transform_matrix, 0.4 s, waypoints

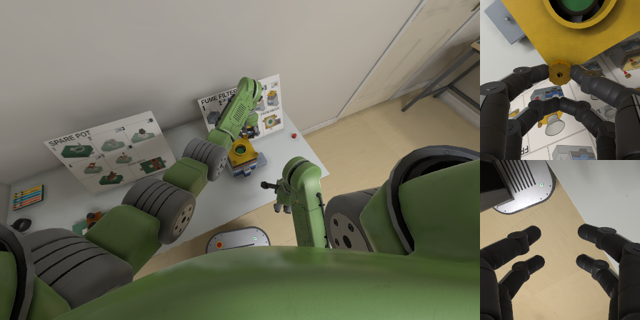R 237 -194 184, 0 0 -100, 95 -32 0, 37, tips 18 -27 146, 18 26 147, -18 26 146, -18 -26 146. L 577 -123 158, 0 0 -100, 33 94 0, 17, tips 19 16 146, 18 -17 146, -18 -5 141, -18 4 141. Base. Camera 96 -12 859, 44 -7 -89, -17 -99 0
right matrix: 0.325 0.946 0.003 0.237 0.946 -0.325 0.000 -0.194 0.001 0.003 -1.000 0.184; gripper: 0.037; thumb: 0.018 -0.027 0.146; index: 0.018 0.026 0.147; middle: -0.018 0.026 0.146; ring: -0.018 -0.026 0.146
left matrix: -0.944 0.329 -0.002 0.577 0.329 0.944 0.002 -0.123 0.002 0.002 -1.000 0.158; gripper: 0.017; thumb: 0.019 0.016 0.146; index: 0.018 -0.017 0.146; middle: -0.018 -0.005 0.141; ring: -0.018 0.004 0.141
base: 0.000 0.000 0.000

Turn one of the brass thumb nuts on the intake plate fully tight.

right thumb: 0.018 -0.027 0.147; middle: -0.018 0.025 0.146; ring: -0.018 -0.025 0.147
left matrix: -0.801 0.599 -0.002 0.573 0.599 0.801 0.004 -0.128 0.004 0.002 -1.000 0.159; gripper: 0.002; thumb: 0.018 -0.020 0.123; index: 0.018 0.034 0.107; middle: -0.018 0.031 0.113; ring: -0.018 -0.031 0.113
